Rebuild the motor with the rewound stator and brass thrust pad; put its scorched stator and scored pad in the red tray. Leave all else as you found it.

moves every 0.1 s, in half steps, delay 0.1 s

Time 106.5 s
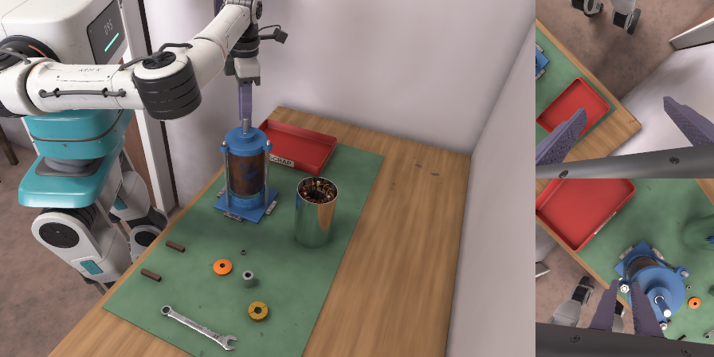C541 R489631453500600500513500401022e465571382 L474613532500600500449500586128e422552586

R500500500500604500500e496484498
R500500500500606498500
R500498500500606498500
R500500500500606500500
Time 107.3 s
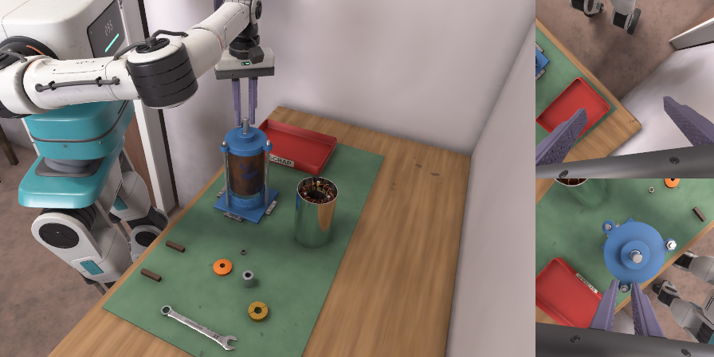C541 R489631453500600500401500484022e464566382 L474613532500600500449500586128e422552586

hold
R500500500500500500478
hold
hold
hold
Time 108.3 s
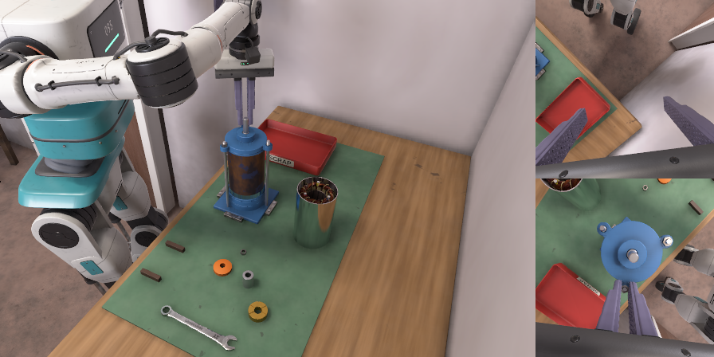C541 R489631453500600500401500485012e464566382 L474613532500600500449500586128e422552586

R500500500500394502500
R500500500500390502500
R498500500500390500500
R498500500500390500500
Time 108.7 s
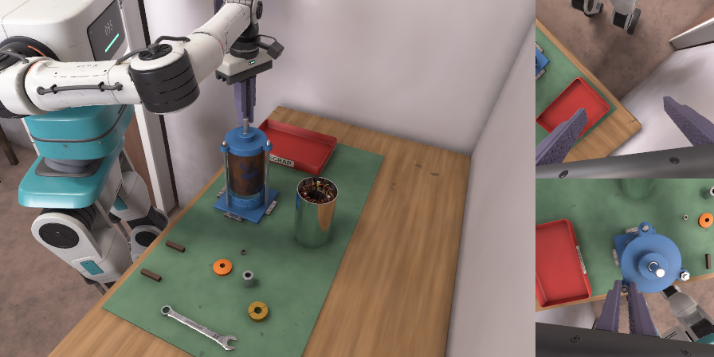C541 R489631453500600500437500422012e464569382 L474613532500600500449500586128e422552586

R498500500500390500500
R498500500500390500500
R498500498500390500500
R498500498498390500500
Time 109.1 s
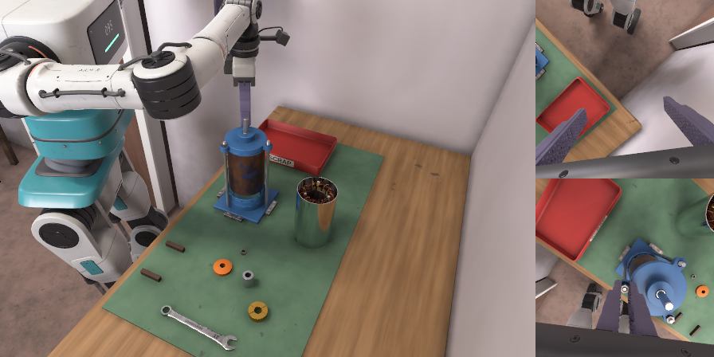C541 R489631453501600500515500401012e465571382 L474613532500600500449500586128e422552586

R498500498498390500500e500500500
R498500498498390500500
R498500498498390500500
R500500498498390502500
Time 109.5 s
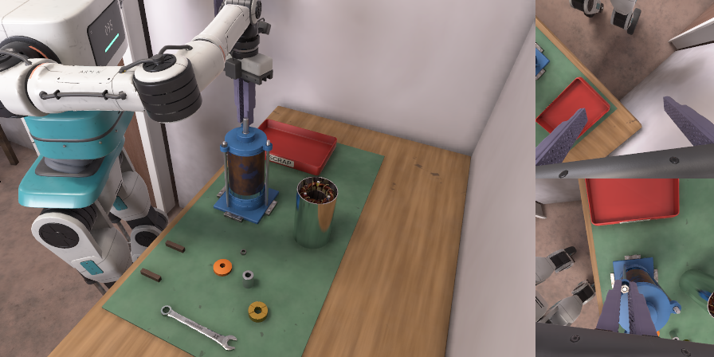C541 R489631453501600500584499445012e465572382 L474613533500600500449500586128e422552586

R500500498498390502500
R500500498500390500500
R500500498500390500500
R500500498498392500500
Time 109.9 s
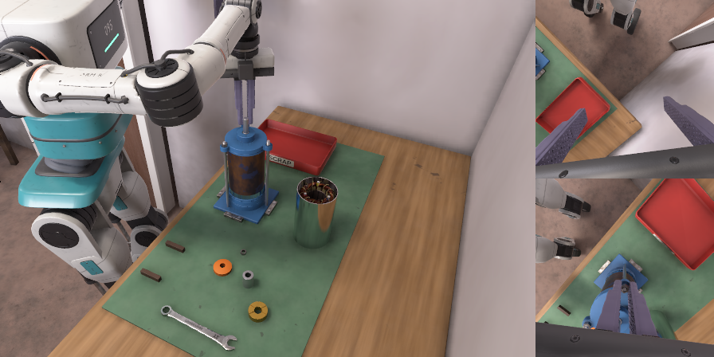C541 R489631453500600500597500526012e465574382 L474613533500600500449500586128e422552586

R500500498498392500500
R502500498500390500500
R502500498500390500500
R502500498498398500500
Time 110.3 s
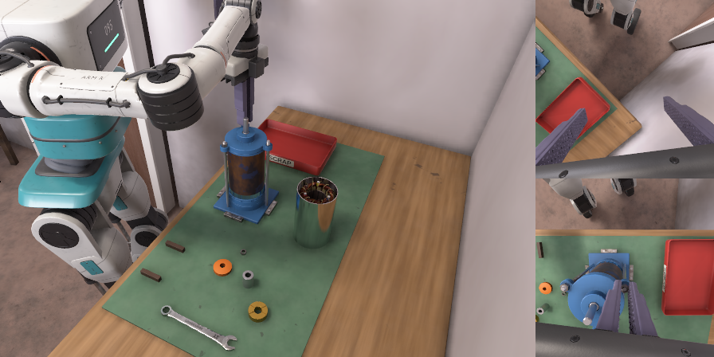C541 R489631453500600500546500589012e465576382 L474613532500600500449500586128e422552586

R502500498498436500500
R502500500500478500500
hold
hold
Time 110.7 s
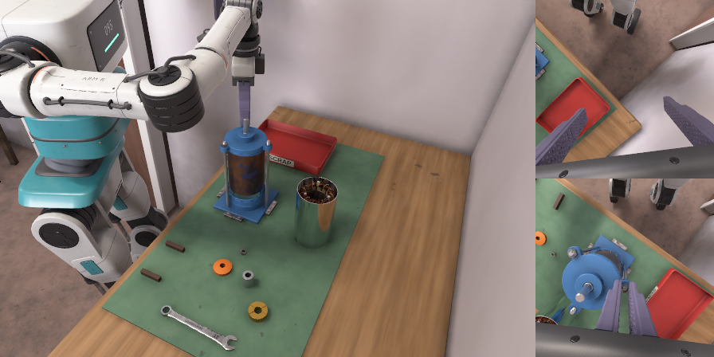C541 R489631453500600500498500600012e466577383 L474613533500600500449500586128e422552586

R500494500
R500488500
R500486500
R500488500
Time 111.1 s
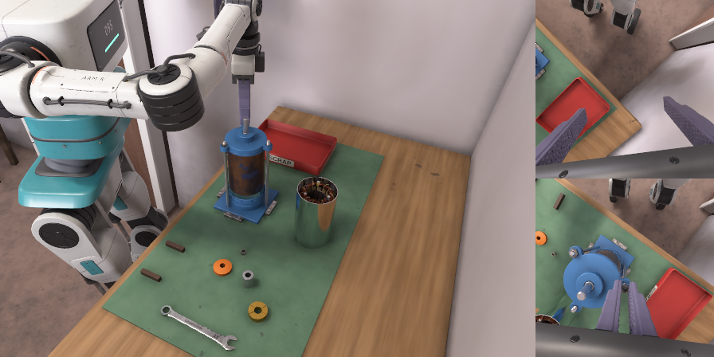C541 R489629453500600500498500600012e466576383 L474613532500600500449500586128e422552586

R500492500
hold
hold
hold
R498478494500504500500e496478494
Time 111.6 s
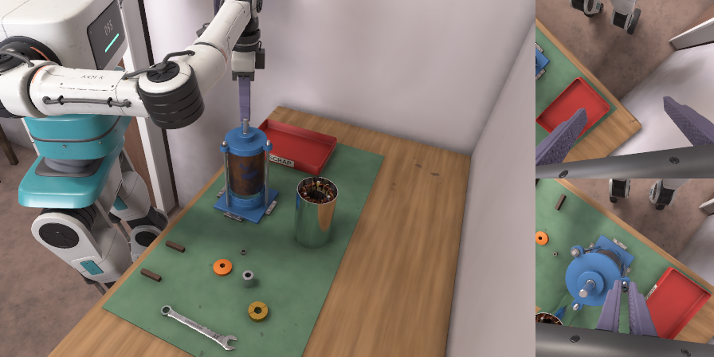C541 R489628453500600500498500600012e465575383 L474613532500600500449500586128e422552586

R495456486500512500500e492458490
R493444476500524500500e485448481
R489448468500532500500
R488466464500536500500
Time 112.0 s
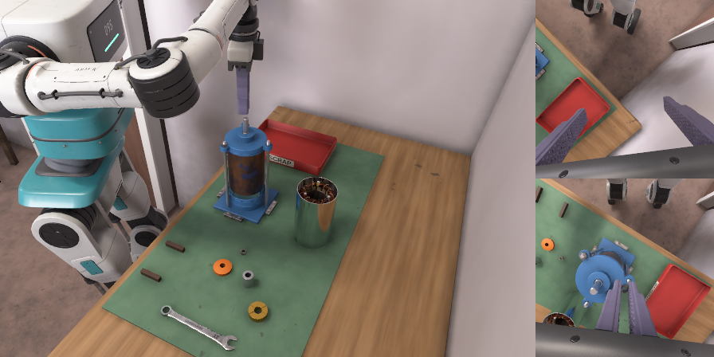C541 R488620450500600500508500600012e464568380 L474613532500600500449500586128e422552586

R488488464500538500500
R490496464500538500500
R488500462500536502500
R488500462500536502500
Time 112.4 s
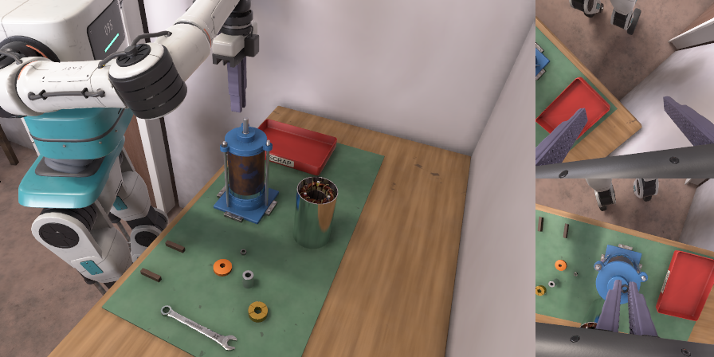C541 R486616442501600500536499593012e460565373 L474613532500600500449500586128e422552586

R488502462498538500500
R488504464498538500500
R488508464500536500500
R490516462500536500500
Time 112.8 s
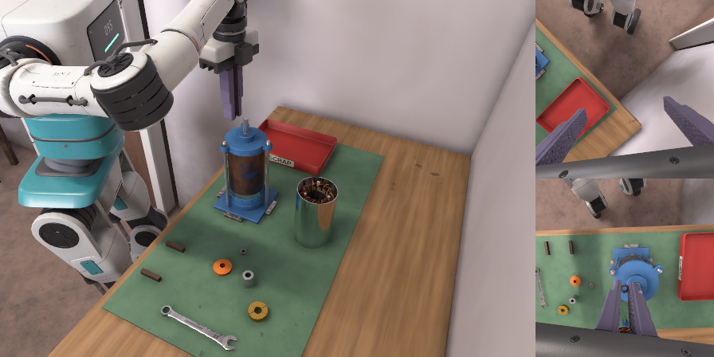C541 R483616434500600500561500579012e457565365 L474613532500600500449500586128e422552586

R490526462500536502500
R488532464500536502500
R488534464500538500500
R488538464500538500500e474508465
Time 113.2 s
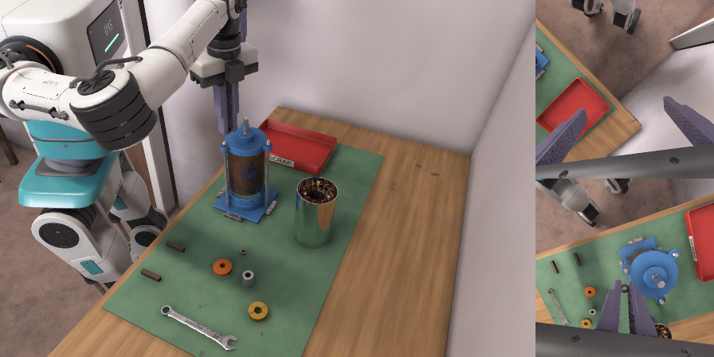C541 R481621426500600500581500559012e452568357 L474613532500600500449500586128e422552586

R488546462500536500500e472514463
R490556462500536500500
R488564464500536500500
R488570464500536500500
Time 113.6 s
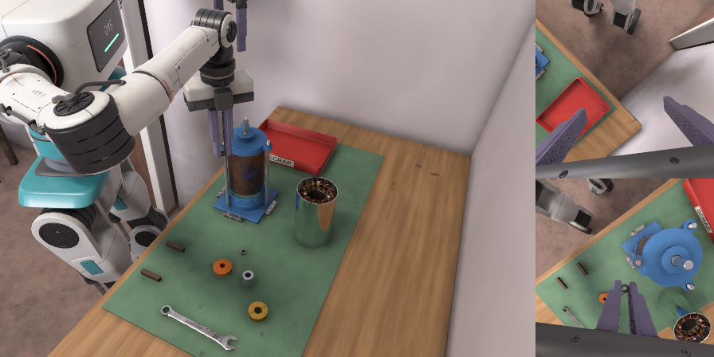C541 R478632417500600500594500534012e447572349 L474613532500600500449500586128e422552586

R490572464500538500500
R490574462500538500500
R488574462500536500500
R488574464500536500500
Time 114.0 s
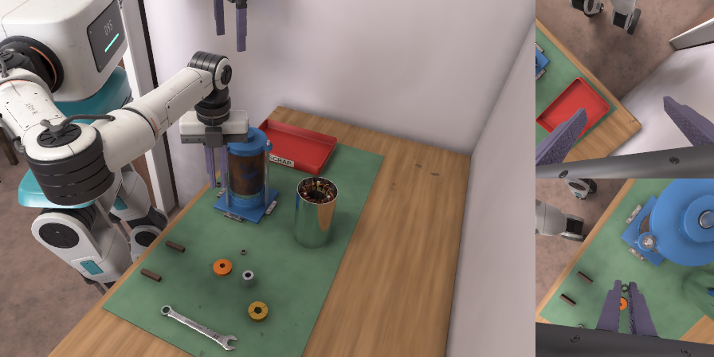C541 R476648409500600500600500505012e441579343 L474613532500600500449500586128e422552586

R488574462500536500500
R488576462500538498500
R490578464500536498500
R493582474500526500500
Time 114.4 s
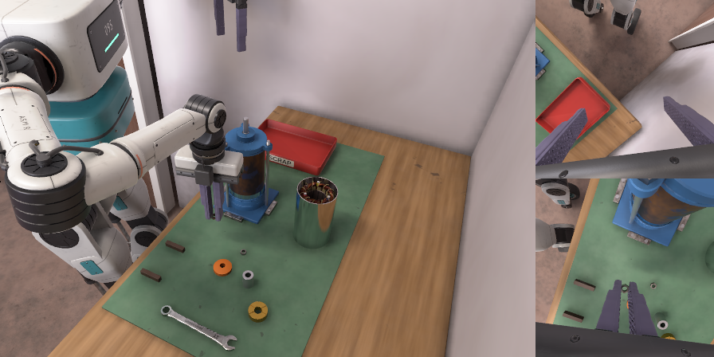C541 R474664401500600500597500477012e434586338 L474613532500600500449500586128e422552586

R495582484500514500500
R498564494498506500500
R500542500500502500514
R500520500
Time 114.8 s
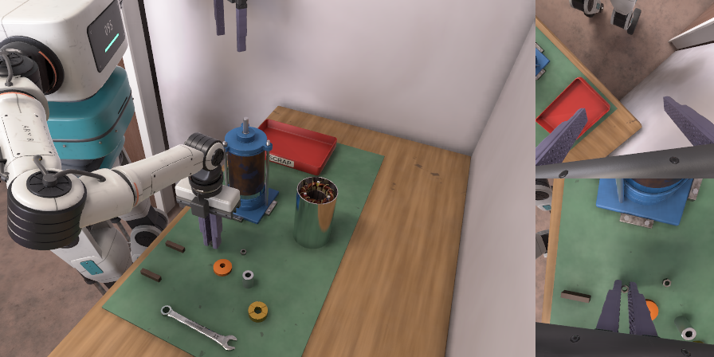C541 R472681397500600500593500464012e432592337 L474613532500600500449500586128e422552586

R500506500
hold
hold
hold
R500476502500504500500
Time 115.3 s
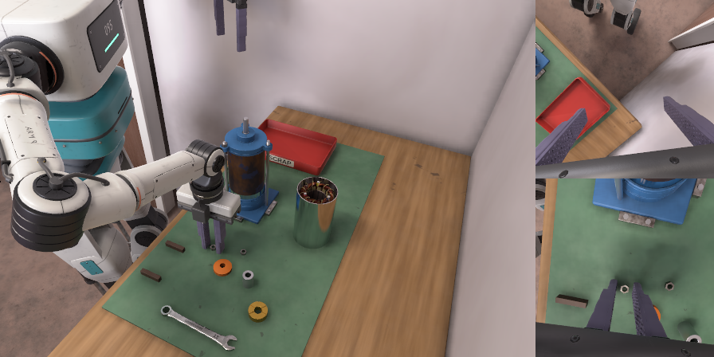C541 R472684397500600500593500464026e433593338 L474613532500600500449500586128e422552586

R500452506500510500500
R503438514500520500500
R505434520500530500500
R505434522500536500500
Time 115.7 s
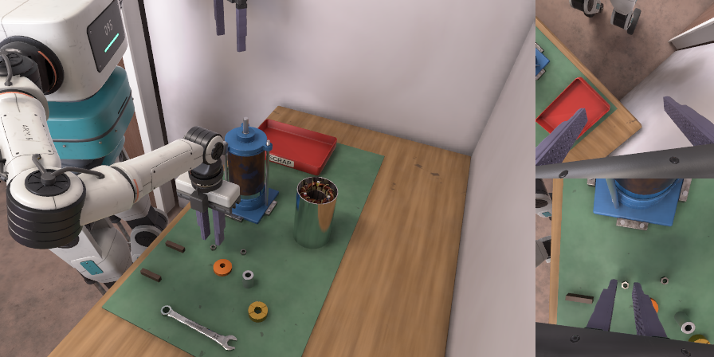C541 R473675399500600500590500456026e432591337 L474613532500600500449500586128e422552586

R503436524498536500500e518474509
R503436524500536500500
R505436524500536500500
R505438524500536502500
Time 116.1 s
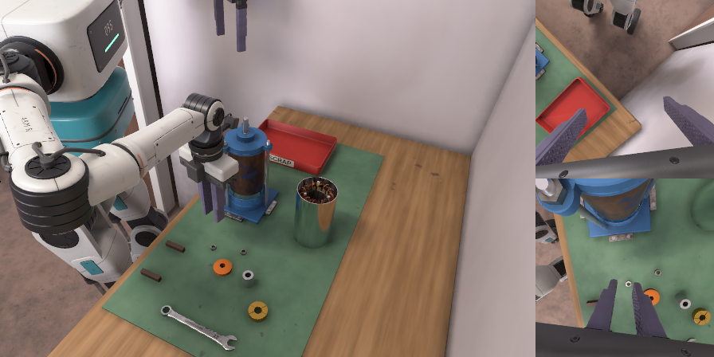C541 R474661404501600500574499433026e436586339 L474613532500600500449500586128e422552586

R505438522500536502500
R505436522500536500500
R503436524500538500500
R503438524500538500500
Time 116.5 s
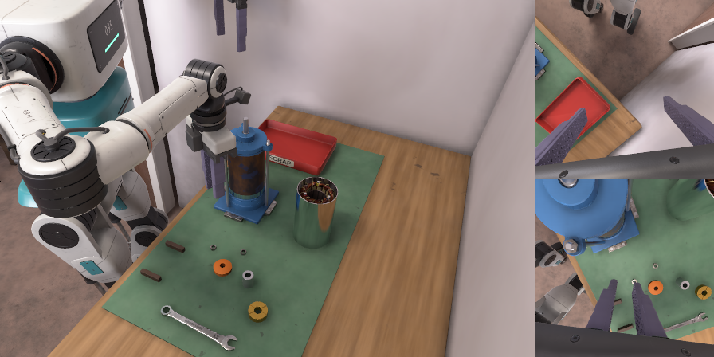C541 R475646409500600500553500415026e440581342 L474613532500600500449500586128e422552586

R505440524500536500500
R505446524500536500500e519468521
R503454524500536500500
R505464524500536500500
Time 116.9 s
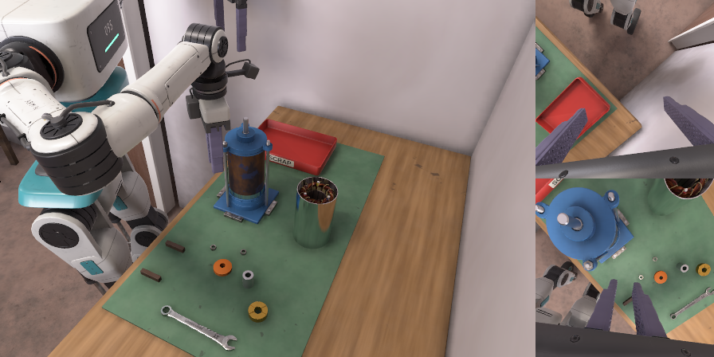C541 R475633414501600500527500404026e444575346 L474613532500600500449500586128e422552586

R505476522500536502500
R505484524500536500500
R505488524500536500500
R505490524500536500500
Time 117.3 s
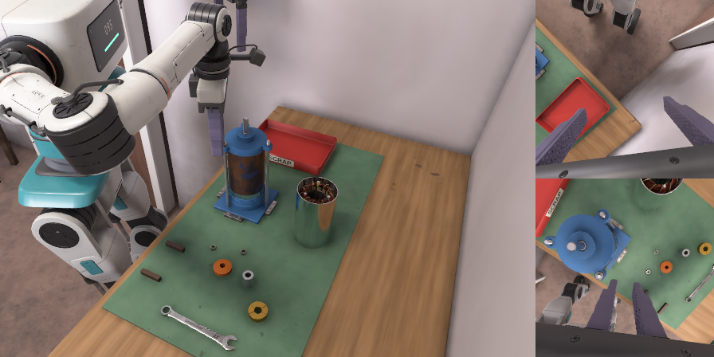C541 R476627419500600500499500400026e448571351 L474613532500600500449500586128e422552586

R505494522500536500500
R503496522500536500500
R503496524502536500500
R505496524502536500500
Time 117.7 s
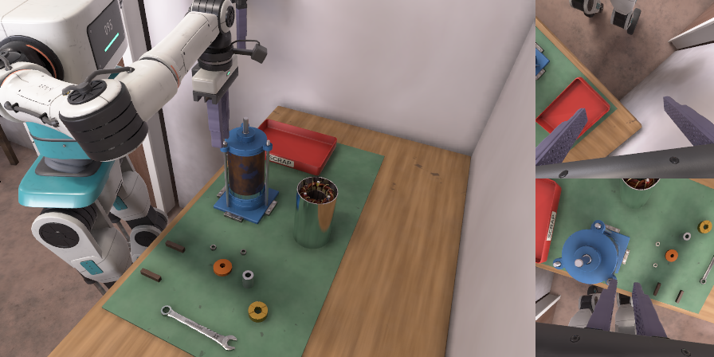C541 R477625424500600499472499404026e451569355 L474613532500600500449500586128e422552586

R505496522500536500500
R505498518500530500500
R503498514500522500500e505488512
R500498508
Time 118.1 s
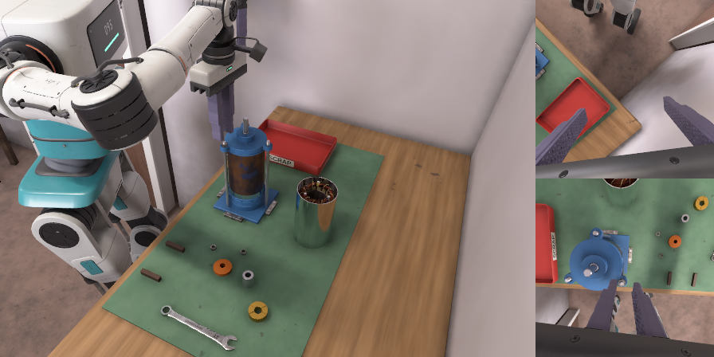C541 R478625429500600500448500415026e453567359 L474613532500600500449500586128e422552586

hold
R500500500500500498500
hold
R500500500500500500500
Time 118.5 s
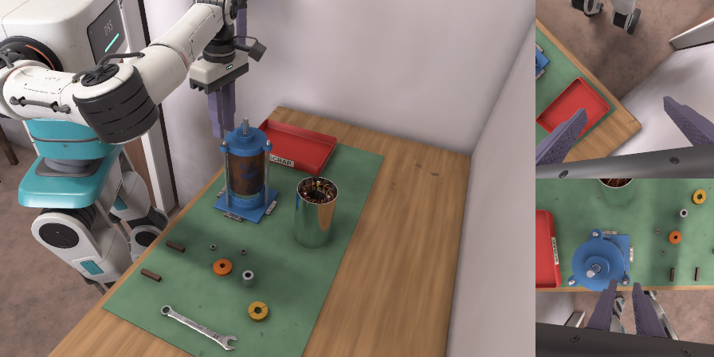C541 R478624430500600500444500417026e454566360 L474613532500600500449500586128e422552586

R500504500500500500497
R500520500
R500534498500498500500
R500538498
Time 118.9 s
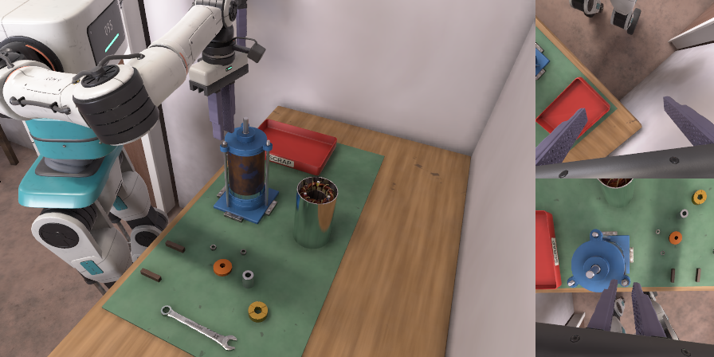C541 R478626430501600500444500417023e454567360 L474613532500600500449500586128e422552586

R502530500
R500516500
R500506500
hold
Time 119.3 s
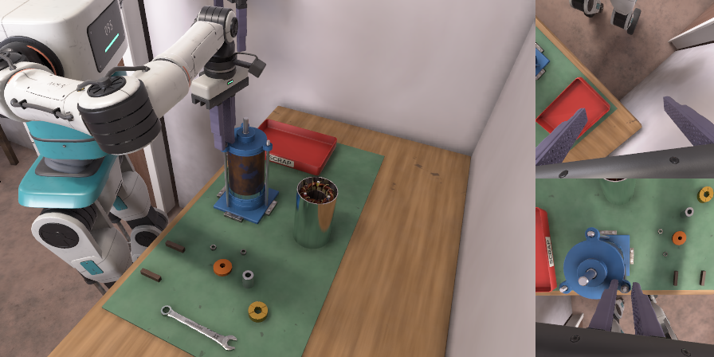C541 R478632430500600500444500417023e454570359 L474613532500600500449500586128e422552586

R500500500500500500477
hold
hold
hold
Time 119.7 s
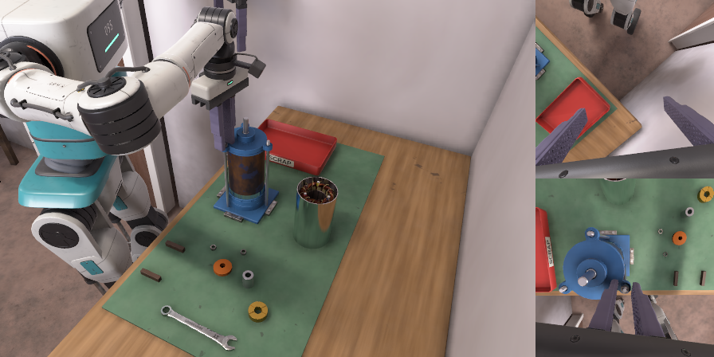C541 R478633430500600500444500417021e454570359 L474613532500600500449500586128e422552586

hold
hold
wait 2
R500500500500454500500
R500500500500408500500
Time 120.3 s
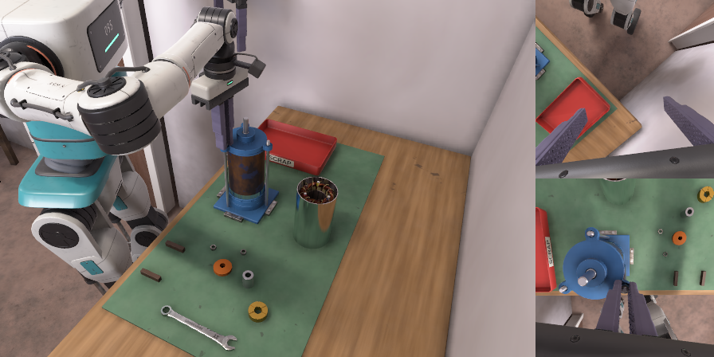C541 R478633430500600500444500417012e454570359 L474613532500600500449500586128e422552586

R500498500500392500500
R500498500500390500500
R500498500500390500500e500504498
R500498500500390500500
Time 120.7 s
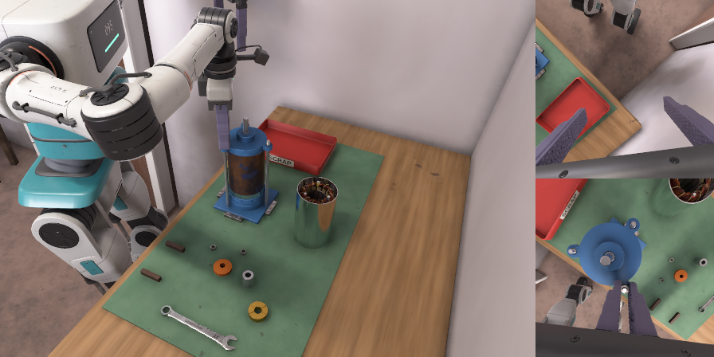C541 R478633430501600500517500401012e454573359 L474613532500600500449500586128e422552586

R500498498498390500500
R500498498498390500500
R500498498498390500500
R500500498500390500500
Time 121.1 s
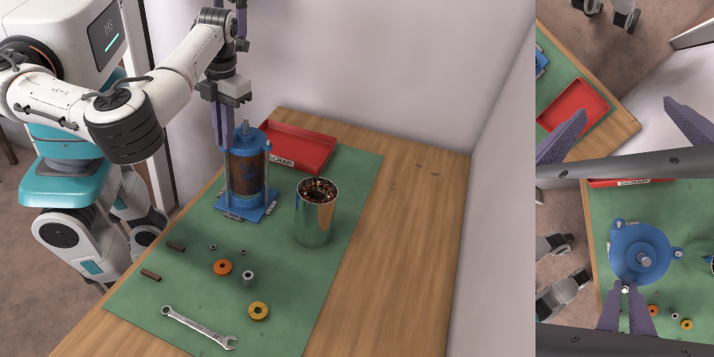C541 R478632430500600500585500447012e455574359 L474613533500600500449500586128e422552586

R500500498498390500500e502500504
R502500498498390500500
R502500498500390500500
R502500498500390500500
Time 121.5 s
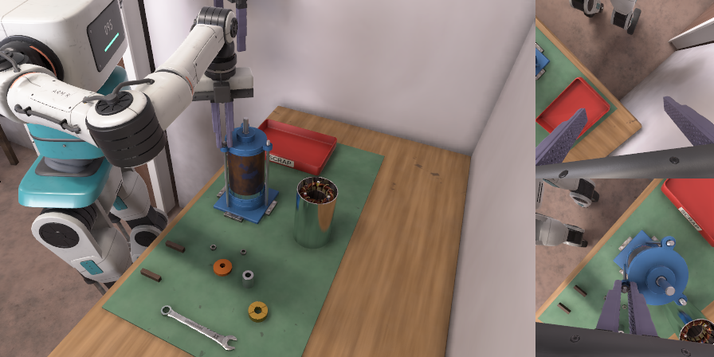C541 R478632430500600500596500528012e455576359 L474613533500600500449500586128e422552586

R502498498498392500500
R502498498498392500500
R502498498500390500500
R502498498500390500500e500502500
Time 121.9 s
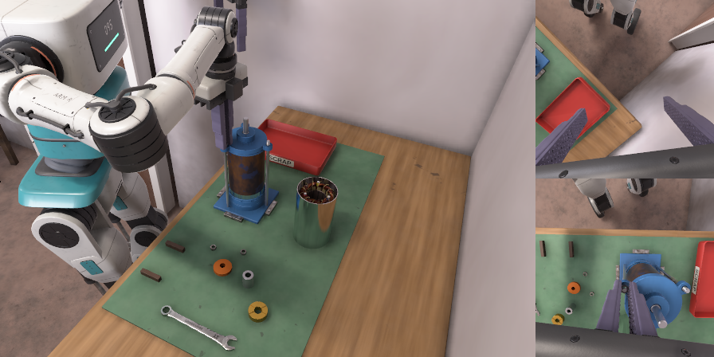C541 R478632430500600500544500590012e455578360 L474613533500600500449500586128e422552586

R502498500498390498500
R502498500500390498500
R502500500500390500500
R502500500500398500510
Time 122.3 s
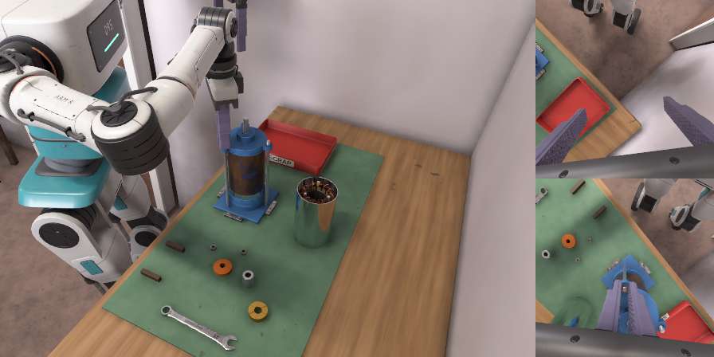C541 R478632430500600500463500593012e456579360 L474613532500600500449500586128e422552586

R502500500500436500500
hold
hold
R500500500500508500500
